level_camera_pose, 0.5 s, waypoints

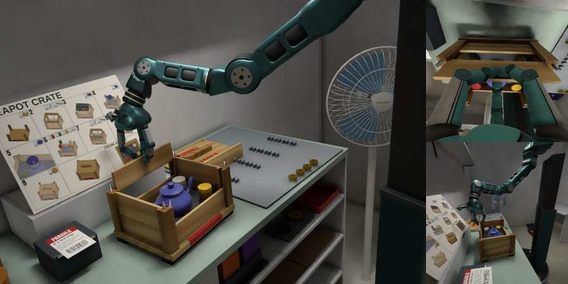R -247 423 989, 6 100 -8, 91 -2 41, 4, tips 0 -8 149, 7 4 149, -14 8 152. Base. Camera 619, -4 37 93, 99 11 0
R438606497506600492591498541004t500500500i500500500m500500500 B500500500

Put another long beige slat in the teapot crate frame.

R438618497506600492591498541000t500504498i492495495m515491491
